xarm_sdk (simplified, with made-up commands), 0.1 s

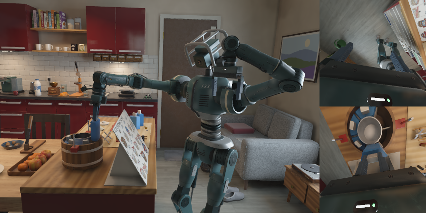R 656 -223 257, 12 -8 -99, -60 -80 -1, 29. L 323 339 424, 0 0 -100, 0 -100 0, 110. Base. Camera 1155 917 564, -62 -76 -20, -78 63 3
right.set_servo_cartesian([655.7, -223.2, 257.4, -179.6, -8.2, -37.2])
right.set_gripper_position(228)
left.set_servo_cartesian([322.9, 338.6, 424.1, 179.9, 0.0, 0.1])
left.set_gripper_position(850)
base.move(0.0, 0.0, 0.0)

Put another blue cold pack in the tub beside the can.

right.set_servo_cartesian([655.3, -222.3, 234.4, -179.6, -8.2, -37.3])
right.set_gripper_position(120)
left.set_servo_cartesian([322.4, 338.6, 424.4, 179.9, 0.0, 0.1])
base.move(-0.2, 0.1, 0.0)
